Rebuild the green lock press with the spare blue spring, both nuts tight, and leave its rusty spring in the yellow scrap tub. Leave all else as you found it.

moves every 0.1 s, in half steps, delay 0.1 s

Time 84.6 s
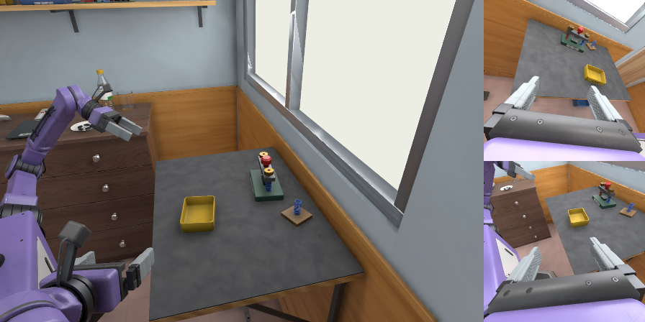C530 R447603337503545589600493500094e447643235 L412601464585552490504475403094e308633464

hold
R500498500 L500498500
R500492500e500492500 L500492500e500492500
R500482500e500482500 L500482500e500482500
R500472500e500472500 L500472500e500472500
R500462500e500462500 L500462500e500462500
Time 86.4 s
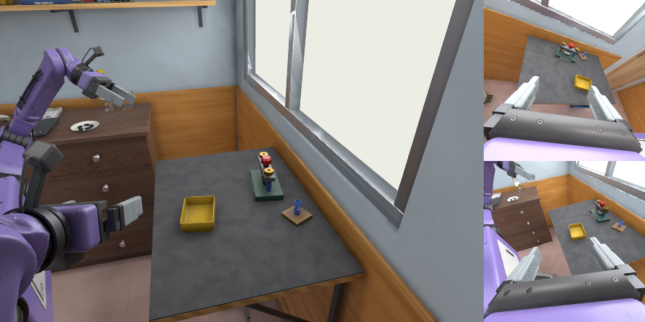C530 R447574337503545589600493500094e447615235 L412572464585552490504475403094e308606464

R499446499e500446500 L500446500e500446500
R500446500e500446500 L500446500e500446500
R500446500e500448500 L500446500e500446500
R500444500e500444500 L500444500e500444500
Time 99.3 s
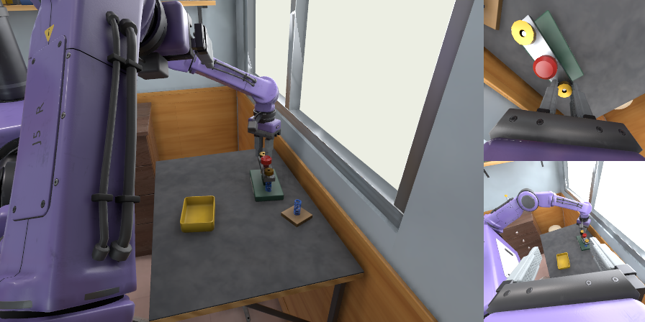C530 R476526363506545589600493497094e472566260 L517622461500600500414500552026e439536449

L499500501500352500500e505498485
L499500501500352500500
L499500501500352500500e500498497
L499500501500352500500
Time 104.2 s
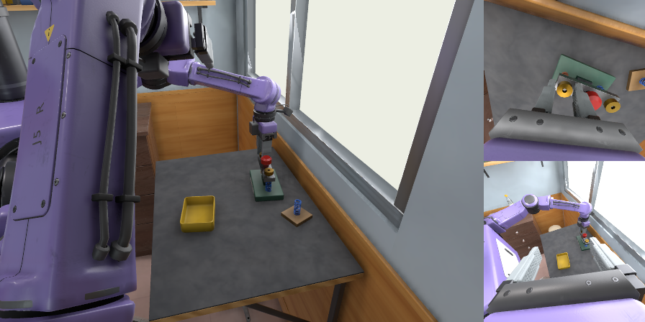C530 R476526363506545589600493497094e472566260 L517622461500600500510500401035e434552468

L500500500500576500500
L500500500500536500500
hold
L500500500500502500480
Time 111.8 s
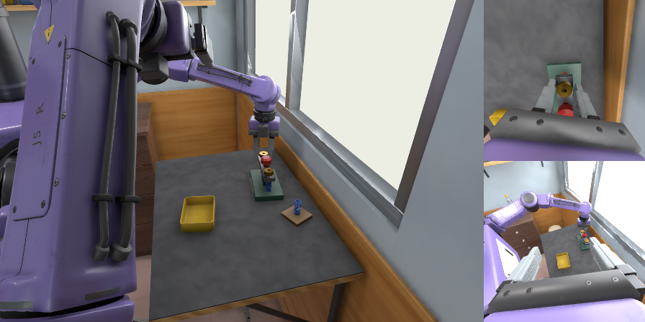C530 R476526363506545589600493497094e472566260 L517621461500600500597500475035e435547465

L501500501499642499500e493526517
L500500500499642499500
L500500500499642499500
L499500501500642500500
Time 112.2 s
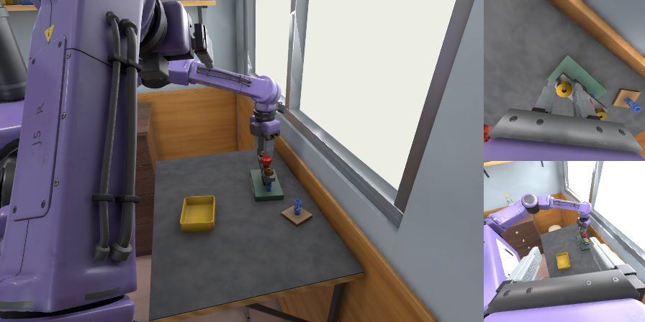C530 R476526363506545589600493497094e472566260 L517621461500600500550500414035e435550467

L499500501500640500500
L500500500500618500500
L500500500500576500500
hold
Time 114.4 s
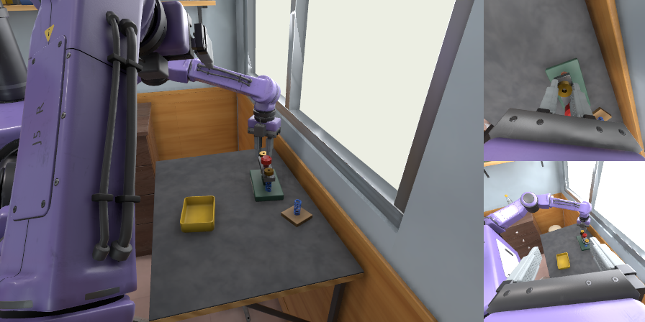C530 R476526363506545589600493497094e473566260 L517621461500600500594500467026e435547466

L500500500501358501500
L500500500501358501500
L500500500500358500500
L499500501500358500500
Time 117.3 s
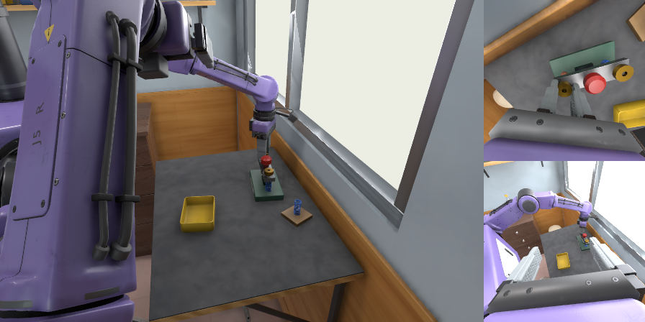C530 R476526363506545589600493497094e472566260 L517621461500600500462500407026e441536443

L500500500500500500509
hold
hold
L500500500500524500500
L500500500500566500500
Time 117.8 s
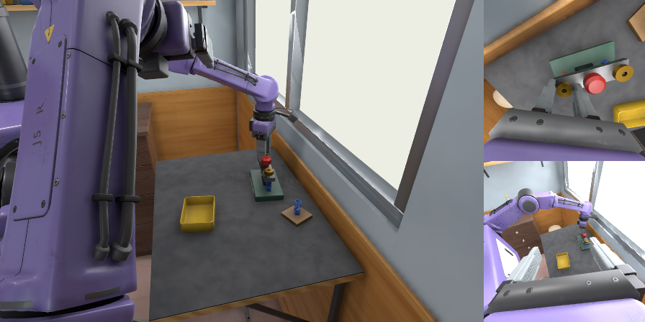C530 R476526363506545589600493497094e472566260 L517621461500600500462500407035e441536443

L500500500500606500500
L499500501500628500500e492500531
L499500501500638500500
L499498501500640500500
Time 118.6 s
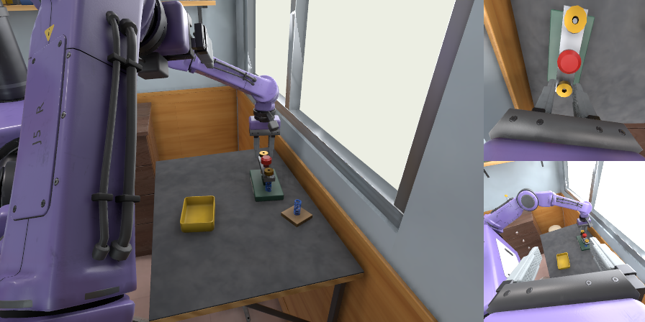C530 R476526363506545589600493497094e472566260 L517621461500600500400500505035e439536450

L500500500499640501500
L500500500500640500500
L500500500500640500500
L500500500500642500500e491514529
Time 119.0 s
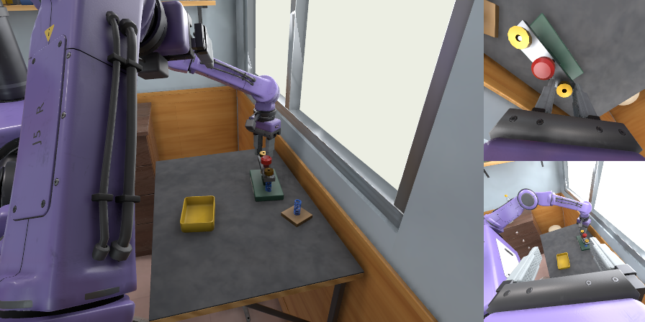C530 R476526363506545589600493497094e472566260 L517621461500600500440500580035e438538455

L499500501500642500500
L499500501500642500500
L499500501500642500500
L500500500500642500500
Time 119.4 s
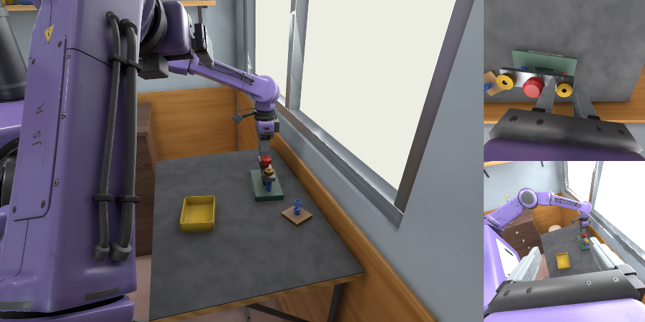C530 R476526363506545589600493497094e472566260 L517621461500600500505500600035e437540458

L501498499500642500500
L500500500500640500500
L500500500500640500500e493524525
L500500500500642500500
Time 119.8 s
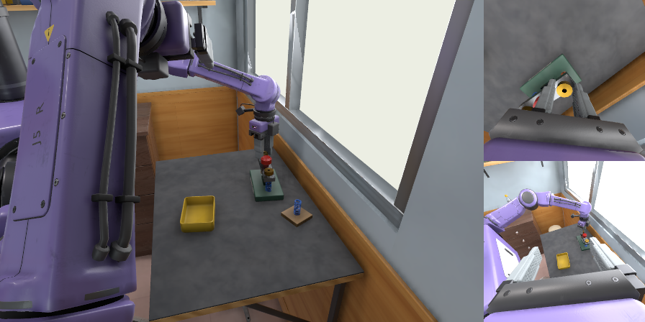C530 R476526363506545589600493497094e472566260 L517621461500600500574500567035e436542461

L500500500500642500500
L500500500500642500500
L500500500500618500500
L500500500500576500500
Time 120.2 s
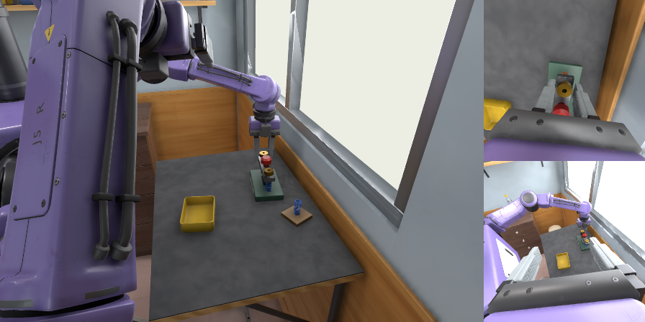C530 R476526363506545589600493497094e472566260 L517621461500600500599500485035e435547465

hold
hold
L500500500500502500480
hold
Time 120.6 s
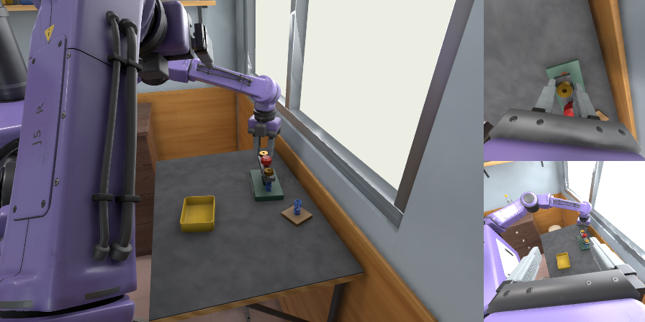C530 R476526363506545589600493497094e472566260 L517621461500600500593500462035e435547466

hold
hold
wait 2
L500500500500456500500
L500498500500414500500
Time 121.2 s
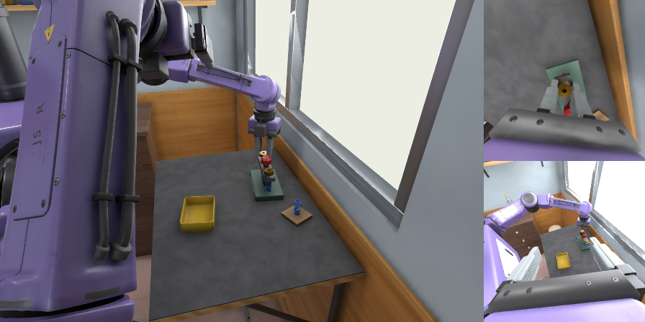C530 R476526363506545589600493497094e472566260 L517621461500600500594500466026e435547465

L500498500500376500500e504486489
L500498500500364500500
L500498500500360500500
L500500500500360500500
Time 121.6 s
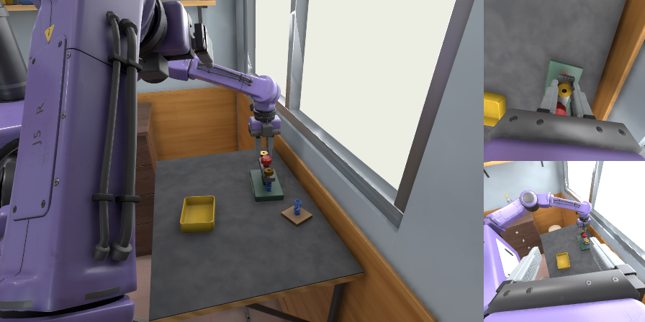C530 R476526363506545589600493497094e472566260 L517621461500600500597500525026e436545464

L500500500500358500500
L500498500500358500500
L500498500500358500500
L500498500500360500500e504484480
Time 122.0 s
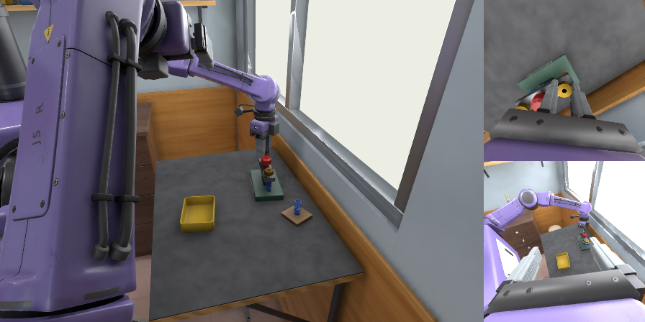C530 R476526363506545589600493497094e472566260 L517621461500600500551500586026e436542461

L500498500500360500500
L500498500500358500500
L500498500500358500500
L500500500500358500500
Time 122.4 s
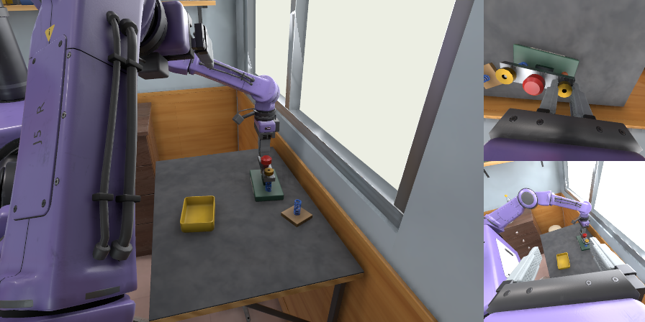C530 R476526363506545589600493497094e472566260 L517621461500600500466500594026e437539456

L500500500500358500500
L500500500500360500500
L500498500500360500500e506492479
L500498500500360500500
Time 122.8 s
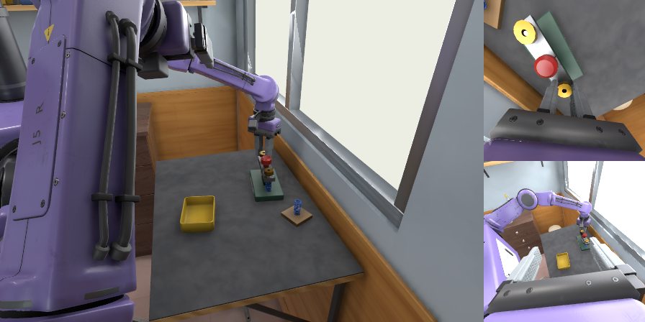C530 R476526363506545589600493497094e472566260 L517621461500600500414500551026e438537453

L500498500500358500500
L500498500500358500500
L500498500500358500500
L500498500500358500500
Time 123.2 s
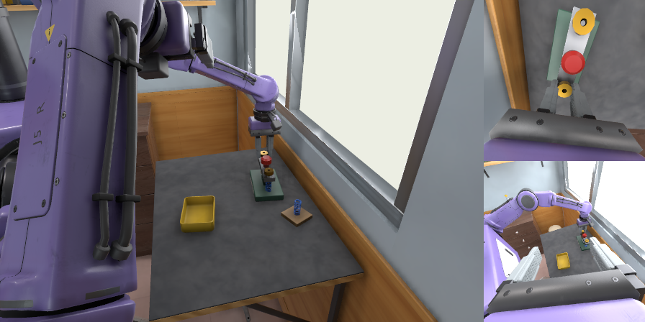C530 R476526363506545589600493497094e472566260 L517621461500600500403500476026e439536449

L500498500500358500500
L500498500500366500500
L500500500500402500500
hold
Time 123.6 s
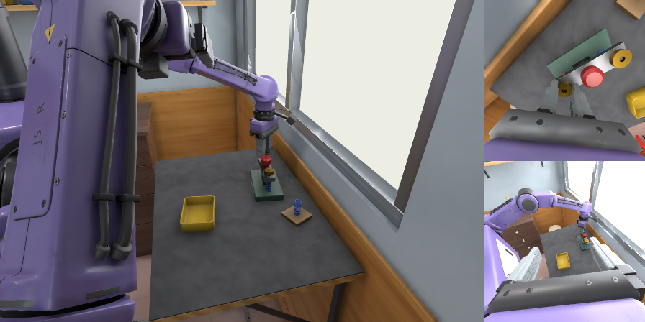C530 R476526363506545589600493497094e472566260 L517621461500600500447500415026e440536444

hold
hold
hold
hold
L500500500500500500510
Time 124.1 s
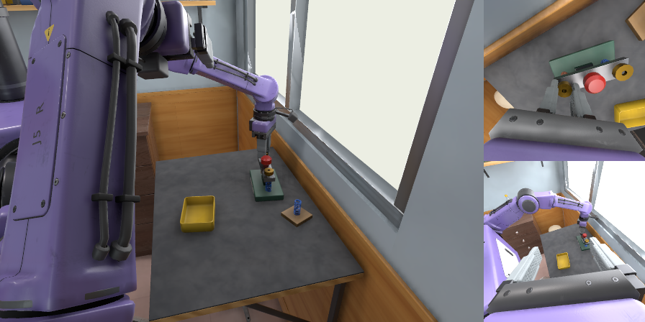C530 R476526363506545589600493497094e472566260 L517621461500600500461500408026e440536443

L500500500500500500509
hold
hold
L499500501500520500500
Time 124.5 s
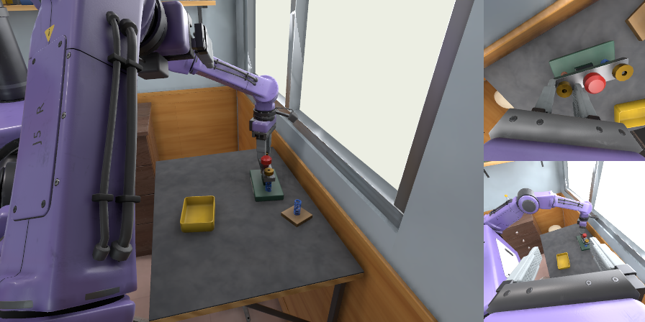C530 R476526363506545589600493497094e472566260 L517621461500600500461500408035e440536443

L499500501500558500500
L499500501500592500500
L499498501500614500500
L500500500500622500500e494504529
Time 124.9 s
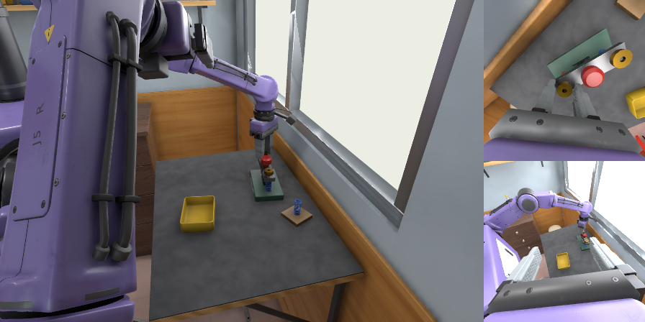C530 R476526363506545589600493497094e472566260 L517621461500600500428500430035e440536445

L500500500500626500500
L500500500500626500500
L500498500500626500500
L500498500500626500500
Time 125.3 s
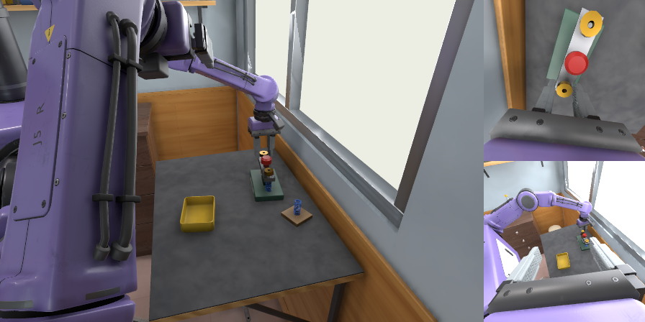C530 R476526363506545589600493497094e473566260 L517621461500600500400500493035e439536449

L500500500500626500500
L500500500500626500500
L500500500500626500500
L500500500500604500500
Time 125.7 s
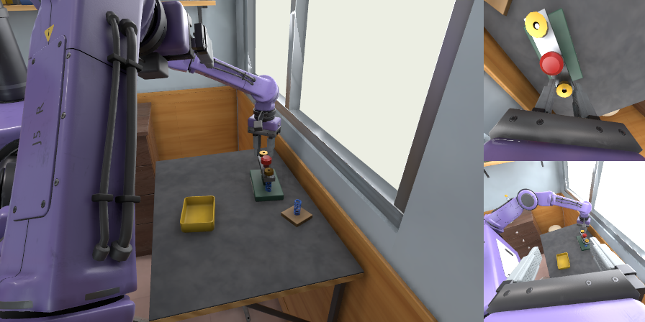C530 R476526363506545589600493497094e473566260 L517621461500600500414500551035e438537452

L499500501500568500500
hold
hold
L500500500500502500480
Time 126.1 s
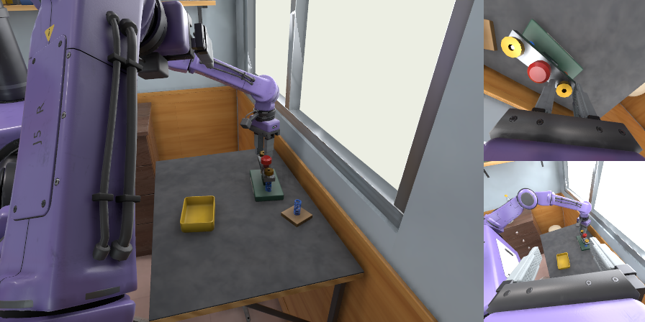C530 R476526363506545589600493497094e473566260 L517621461500600500440500580035e438538454

hold
hold
hold
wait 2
L500500500500456500500
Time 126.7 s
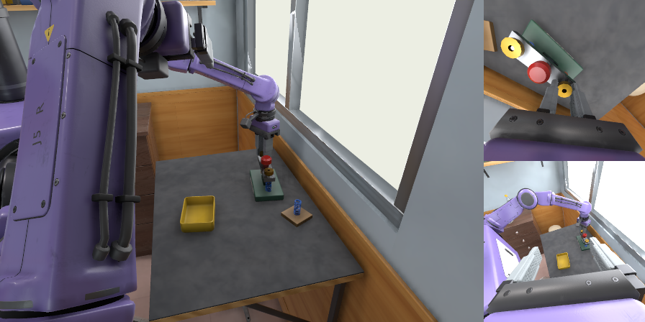C530 R476526363506545589600493497094e473566260 L517621461500600500440500580026e438538454

L500500500500412500500
L500500500500376500500e505494482
L500498500500364500500
L500500500500362500500
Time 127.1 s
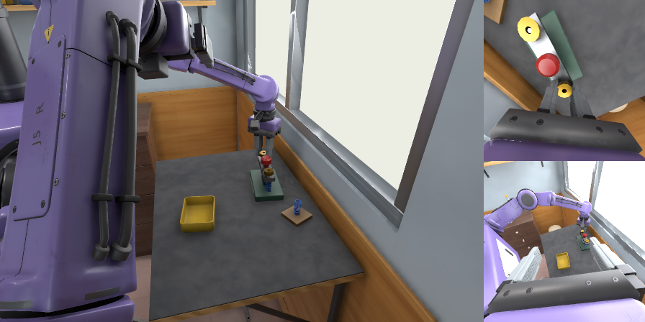C530 R476526363506545589600493497094e473566260 L517621461500600500411500545026e438537452

L500500500500360500500
L500500500500360500500
L500498500500360500500
L500496500500360500500
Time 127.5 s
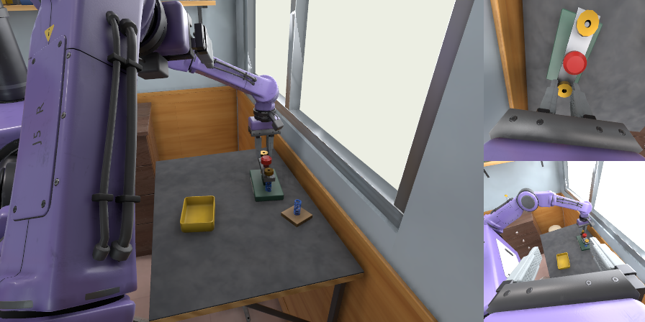C530 R476526363506545589600493497094e473566260 L517621461500600500405500470026e439536448

L500492500500366500500
L500492500500402500500
L500492500500444500500
hold
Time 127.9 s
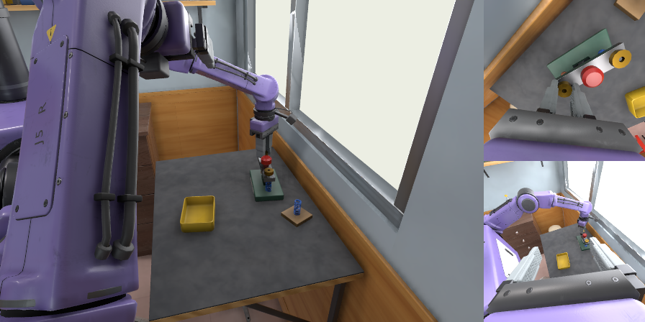C530 R476526363506545589600493497094e473566260 L517620461500600500446500416026e440535444

hold
hold
hold
R505512509496506511500 L499484501
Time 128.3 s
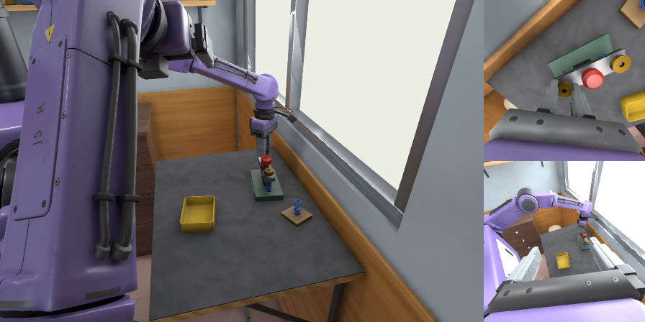C530 R476526363506545589600493497094e473566260 L517620461500600500448500414026e440535444

R511526522493514525500 L496472504
R523552544484526549500e507464502 L482476519500496500500
R534574563477540568493 L464498537500492500500
R544598584469556586500 L442534562499488501500e479474534
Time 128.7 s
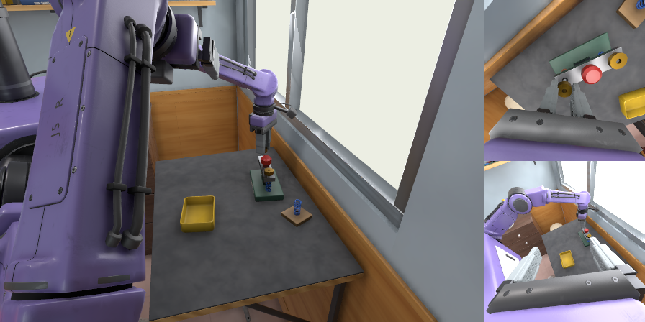C530 R479532368505551586598514486087e473562261 L515617463500600500450500414026e439532444

R551614597466570597490 L428566579500486500500e480484544
R557624604461582601500 L418588588500484500500
R560626607460592600490 L418594588500484500500
R561628606460598594500e576406601 L429582576500486500500
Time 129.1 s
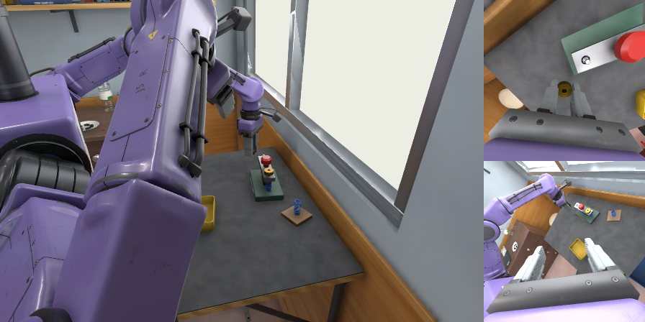C530 R487548382504568574571550450067e479552265 L505627475500600500456500410026e436530450

R560628604461606588491e578414621 L442566562500490500500
R560628604460610581500 L461544540501492501500
R560626604459616574490 L476526524
R560626604459620565500 L487514512
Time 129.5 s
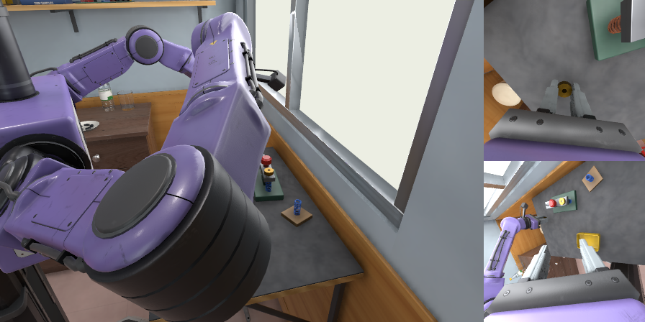C530 R497568398503584554503554416048e492537283 L496637484500600500461500408026e435532456

R559624603458624558490
R560624602459628550500
R560622602459630541497
R560620602460630533500
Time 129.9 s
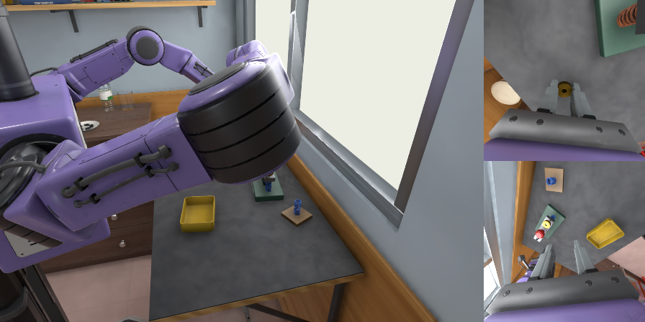C530 R507588415501595531433524429035e501529310 L495638485500600500462500407026e435532457

R558614599460626524500
R550600587464612516500
R539580572471594510500
R527556551480568504500
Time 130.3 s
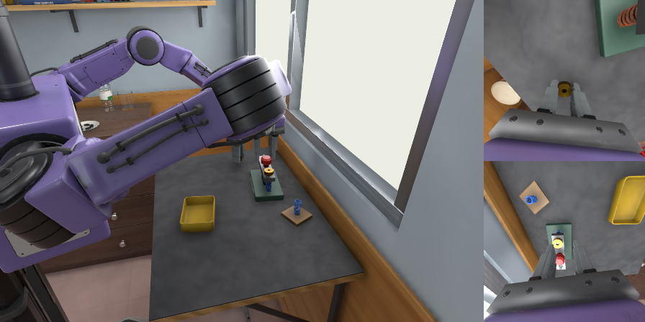C530 R516606430500600508401501484035e502533341 L495638486500600500462500407026e435532457

R518534532487544501500
R512518516493524498500
R507508507497512497500
R503504503499506499500
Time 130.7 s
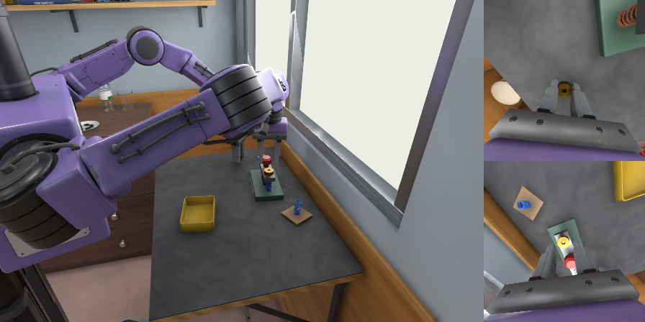C530 R519612435500600500400500509035e498539355 L495638486500600500462500407026e435532457

hold
hold
hold
R500516500500502500500 L500510500
R501532501500506500500 L500522500
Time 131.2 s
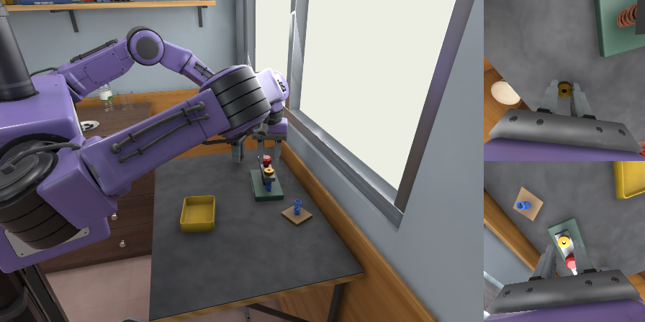C530 R519612435500600500401500511035e498540356 L495638485500600500462500407026e435533457

R503546500500510500500 L500526500
R504548502500510500500 L500522500
R503540500500508500500 L500514500
R500528500500506500500
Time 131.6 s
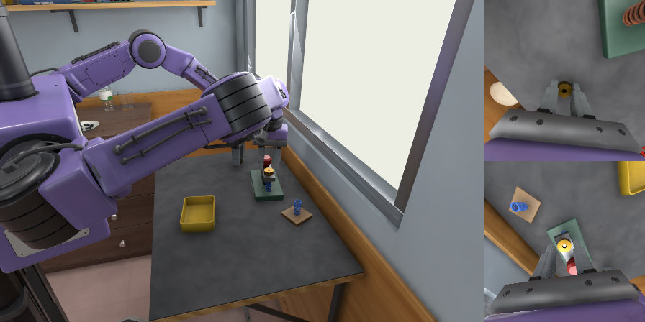C530 R519618435500600500401500515035e498543357 L495642486500600500462500407026e436535457

hold
L500502500500500500512
R500502500
hold
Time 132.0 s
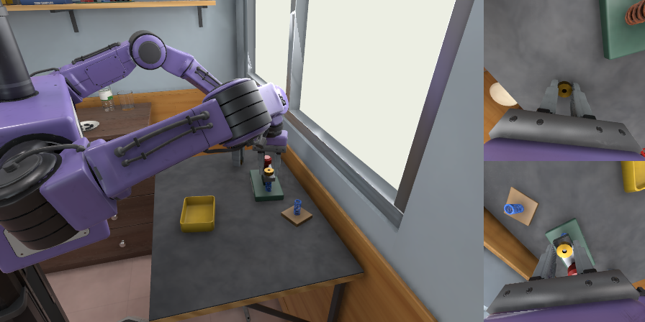C530 R519622435500600500402500518035e499545357 L495642486500600500462500407026e436535457

hold
R500500500501500499480
hold
hold
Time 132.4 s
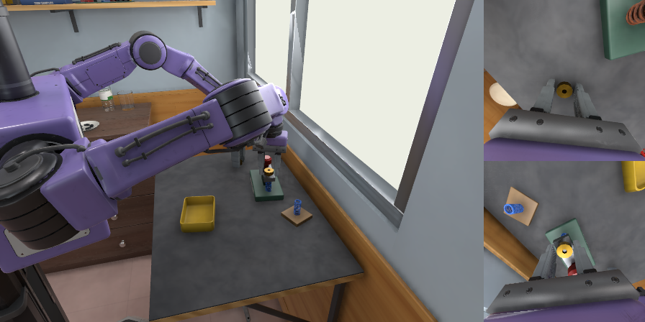C530 R519622435500600500402500518026e499545357 L495643486500600500462500407038e436535457

R501500499500500500500
L500496500
L500482500
L500466500497500497503
L503458497494502487500
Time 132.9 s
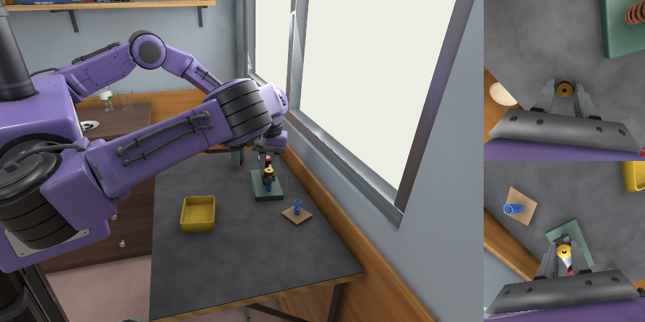C530 R519622435500600500402500518026e499545357 L495641486500600500462500407038e436535457

L504460496489504475506
L509464495486504467500
L512466495485504462510
L512468495484504461500
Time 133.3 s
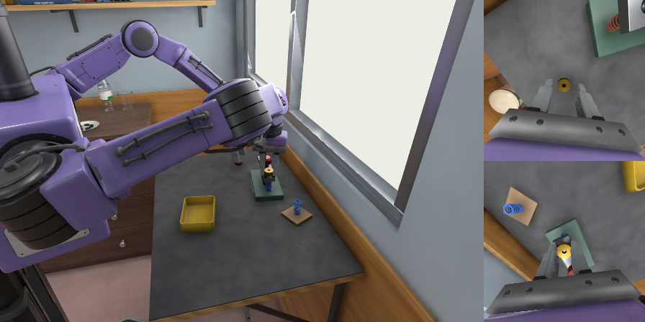C530 R519622435500600500402500518026e499545357 L496634485515599493460500408048e429527462

L509470495484504464500
L507474496488504471500
L506480498491502478500
hold
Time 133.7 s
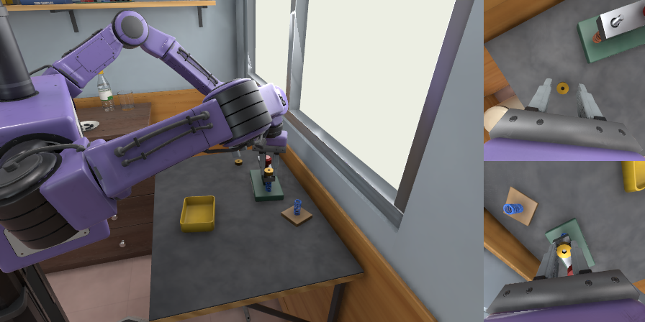C530 R519622435500600500402500518026e499545357 L497630485532594486458500409048e420523471

hold
L501498499
hold
hold
R500500500500456500500
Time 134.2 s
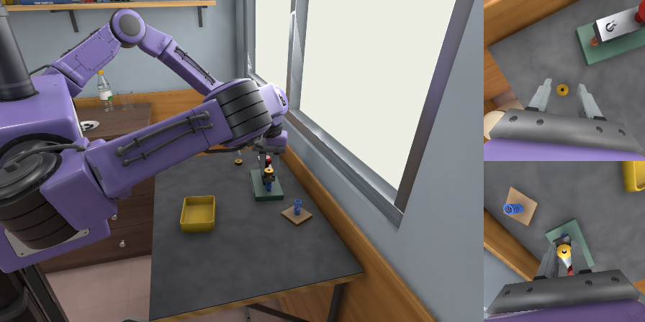C530 R519622435500600500402500518026e499545357 L498630484534593485458500409048e419523472

R500500500500412500500
R500498500500374500500
R500498500500360500500
R500498500500356500500
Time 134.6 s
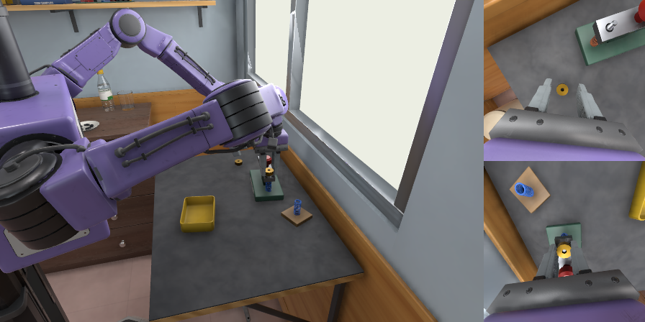C530 R519622435500600500404500473026e499545357 L498629484534593485458500409048e419523472

R500500500500354500500
R500500500500354500500
R500500500500356500500
R500498500500356500500
